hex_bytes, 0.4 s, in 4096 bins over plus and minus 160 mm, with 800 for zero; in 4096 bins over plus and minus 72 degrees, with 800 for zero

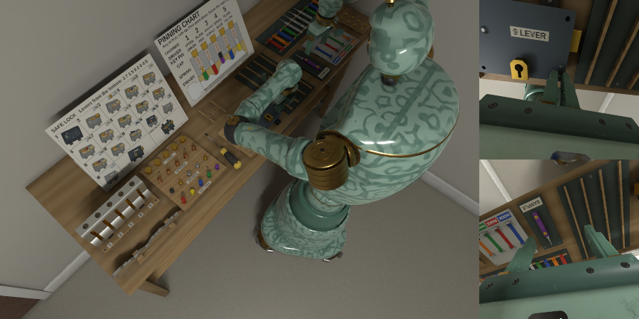R 338 903 961, 0 100 0, -75 0 -66, 83. L 202 1034 750, 0 100 -1, 72 0 70, 7. Base. Camera 1950, 4 89 45, 100 -4 0

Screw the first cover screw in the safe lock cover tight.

8008008008008008003F280080680180C7FFD9FFF2800800800
